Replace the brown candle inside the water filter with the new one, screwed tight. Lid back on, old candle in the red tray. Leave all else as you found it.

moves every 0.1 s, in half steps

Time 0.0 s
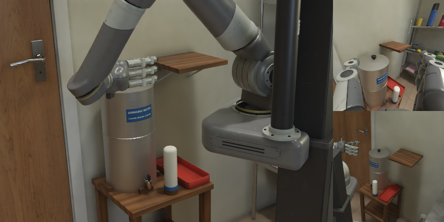C519 R460589614531507595595498469152t500408676i530590678m500590678r470590678e497506532

hold
R500494500
R500480500e500482500
R500464500e500464500
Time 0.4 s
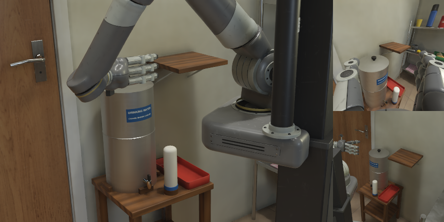C519 R460585614531507595595498469152t500408676i530590678m500590678r470590678e497504532

R500456500e500456500
R500458500e500458500
R500468500e496464499
R502484501e496482499
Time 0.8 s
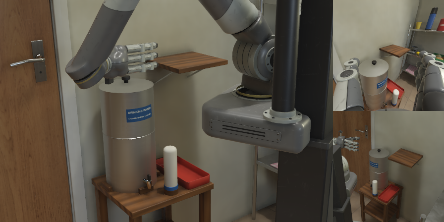C519 R460577613531507595595498469152t500408676i530590678m500590678r470590678e497495532

hold
hold
hold
hold
hold
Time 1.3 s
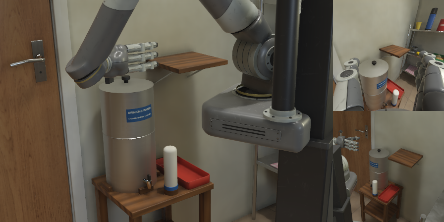C519 R460577614531507595595498469152t500408676i530590678m500590678r470590678e497494532

R500500500 B493500500
B481500500
B473500500
B476500500
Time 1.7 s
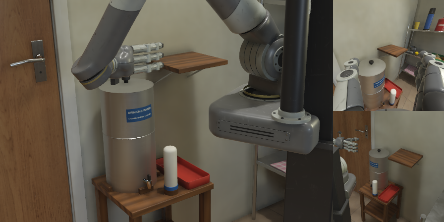C519 R466577610531507595595498469152t500408676i530590678m500590678r470590678e503494528

B488500500
hold
hold
hold
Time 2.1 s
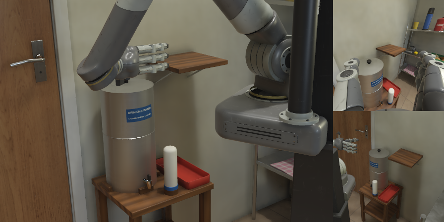C519 R468577608531507595595498469152t500408676i530590678m500590678r470590678e505494526

hold
hold
hold
Ri500506497r500506497
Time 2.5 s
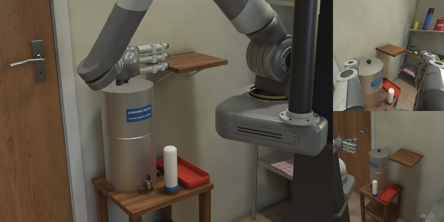C519 R469577608531507595595498469152t500408676i530590678m500590678r470590678e505494526

Ri500517492r500517492
Ri500522488r500522488
Ri500523487r500523487
Ri500518488r500518488
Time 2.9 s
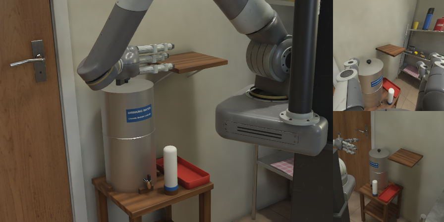C519 R468577608531507595595498469152t500407676i530614666m500590678r470614666e505494526

Ri500514489r500514489
hold
hold
R505498504498504509500t500504500m500496500
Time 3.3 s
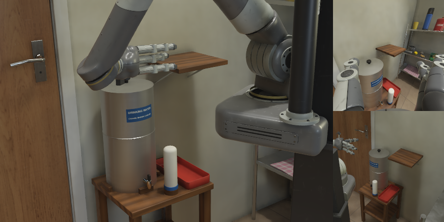C519 R469577608531507595595499469152t500407676i530621660m500590678r470621660e505494526

R512496507498508519500t500512500m500488500
R521492512496516533500
R529490516495524547500t500510499m500490499
R536488519495532563500t500508499m500490499
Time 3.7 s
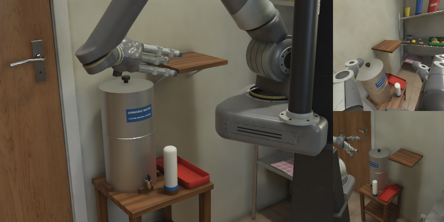C519 R474576611540521589586525455133t500420676i530621660m500576678r470621660e510490531

R539488519496538574500t500508500m500489500
R535490513496544577500t500507500m500488500
R531492510498550578500t500507500m500487500
R522494505501554578500t500507500m500488500
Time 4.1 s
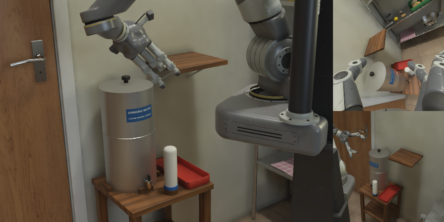C519 R481575613548550573536564432110t500428676i530621660m500562678r470621660e522481542

R516498503502556574500t500507500m500488500
R508502499504560571500t500508500m500488500
R500504497504562568500t500509500m500489500
R493506496504564568500t500510500m500495500
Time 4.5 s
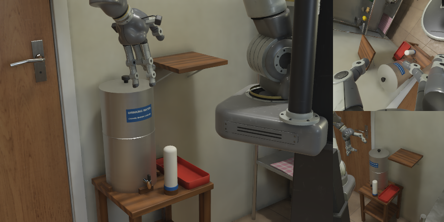C519 R482576613545570555475569432091t500435676i530621660m500550678r470621660e532476549

R488508498505568566500t500510500m500496500
R483508502503570562500t500510500
R479510504503570559500t500509500
R477512507504572558500t500509500
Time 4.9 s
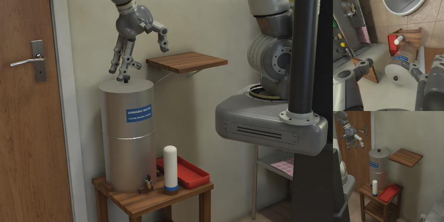C519 R478578612528589536413539472076t500447676i530621660m500546678r470621660e539474552

R473512511503574557500t500503500i500503497m500490499r500503497
R469514516501574555500t500502499i500504496m500499500r500504496
R468514520500576554500t500505499i500503497m500494499r500503497
R469514526500578554500t500503500i500505496m500504501r500505496
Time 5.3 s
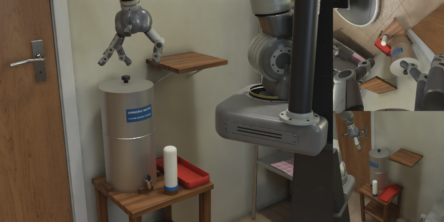C519 R470582616508596526404500529067t500451676i530620661m500541677r470620661e543473554

R470514530498578553500t500502500
R474516535497576552500
R474514541497578552500m500502500
R478514546495578550500
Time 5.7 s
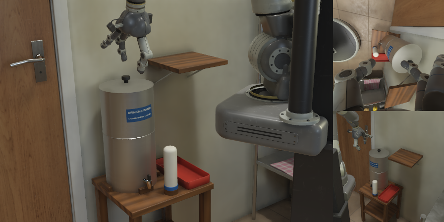C519 R463585624486596526445471578069t500452676i530623659m500545678r470623659e545473556

R481514552492578551500
R487514557492578551500i500502498e494502501
R492514561492578551500e491502498
R498512560492574551500e489502501
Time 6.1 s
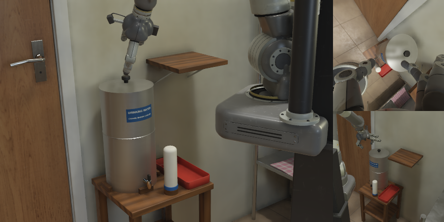C519 R460587637468589534512469594070t500452676i530623659m500545678r470623659e543473557

R505512563491572549500e486502504
R510512560492566545500i500503497e486504507
R511510553494556536500e488504508
R511506540494542529500e488504508
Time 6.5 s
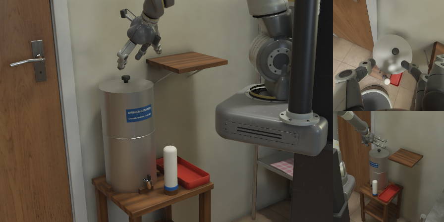C519 R461589650460580545562487577070t500452676i530622659m500545678r470623659e540474558

R507506532497532523500e489502507
R505506519497522516500
R503504513500514510500
hold
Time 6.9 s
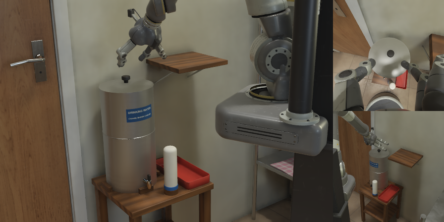C519 R462590654459577550574496567070t500452676i530622659m500545678r470623659e538475560

hold
R500500500500500500500
hold
Rt500504500i500502498m500496500
R496510507498500499500t500505500m500495500
R493520518m500495500
